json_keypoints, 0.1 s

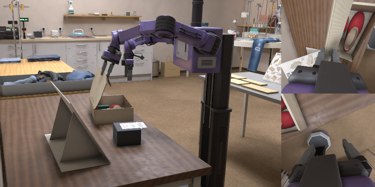R 395 -251 976, 1 -3 -100, -1 -100 3, 94. L 579 49 1055, 34 0 -94, -94 -2 -34, 25. Base. Camera 783 1820 1379, -22 -95 -24, -98 22 2
{"right": {"points": [393.5, -247.3, 1095.7, 395.6, -194.0, 974.1, 394.9, -307.7, 977.4]}, "left": {"points": [538.3, 49.0, 1167.6, 558.3, 48.9, 1047.1, 600.2, 49.7, 1062.4]}, "base": [0.0, 0.0, 0.000]}

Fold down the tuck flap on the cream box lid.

{"right": {"points": [398.8, -247.8, 1093.5, 400.2, -194.3, 972.0, 399.5, -308.0, 975.2]}, "left": {"points": [555.4, 49.2, 1150.9, 578.6, 49.2, 1032.2, 606.8, 49.8, 1041.5]}, "base": [0.1, 0.0, 0.000]}
